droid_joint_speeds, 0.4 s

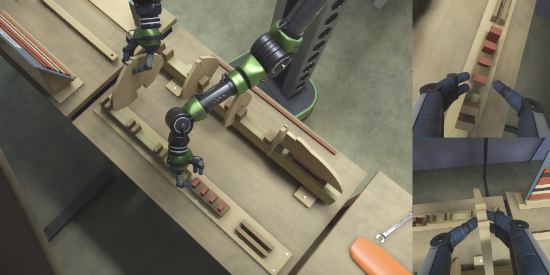R joints -17 15 105 36 -80 85, 643 7 322, 65 11 -75, 22 -97 5, 6, tips 0 -12 144, 12 11 146, -12 12 146. L joints 2 25 59 -46 -56 -144, 651 361 116, -11 41 -91, 87 48 10, 41, tips 0 29 146, 12 -29 147, -12 -29 147. Torso joints 725. Base. Camera 783 665 1424, -18 -29 -94, -84 54 -1

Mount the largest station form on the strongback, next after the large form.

[0.28, -0.54, 0.78, 0.14, -0.32, -0.02, 1.00, 0.000, 0.000, 0.000, 0.000, 0.000, 0.000, 0.000, 0.000, 0.000, 0.00, 0.00, 0.00, 0.00, 0.00, 0.00, 0.68, 0.000, 0.000, 0.000, 0.000, 0.000, 0.000, 0.000, 0.000, 0.000, 0.000, 0.000, 0.000, 0.000]
